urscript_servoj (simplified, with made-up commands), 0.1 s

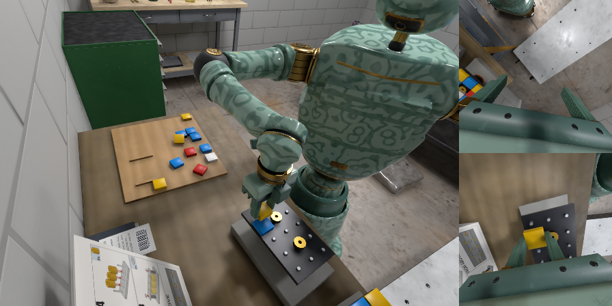R joints 109 38 -97 97 129 -105 35, 525 -180 152, -1 0 -100, -84 55 0, 37. L joints 103 58 -71 94 -145 145 159, 507 356 257, 0 0 -100, 0 100 0, 110. Torso joints 263. Base. Camera 882 -148 625, -70 -25 -67, -40 91 7
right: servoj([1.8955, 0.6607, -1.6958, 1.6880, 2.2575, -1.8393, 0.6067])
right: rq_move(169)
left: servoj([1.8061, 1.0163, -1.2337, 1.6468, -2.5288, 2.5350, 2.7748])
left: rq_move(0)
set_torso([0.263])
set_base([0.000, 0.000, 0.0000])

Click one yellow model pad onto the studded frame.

right: servoj([1.8772, 0.6492, -1.6926, 1.6684, 2.2319, -1.8240, 0.5923])
right: rq_move(254)
left: servoj([1.8054, 1.0169, -1.2329, 1.6466, -2.5279, 2.5346, 2.7745])
set_base([0.000, 0.000, 0.0001])
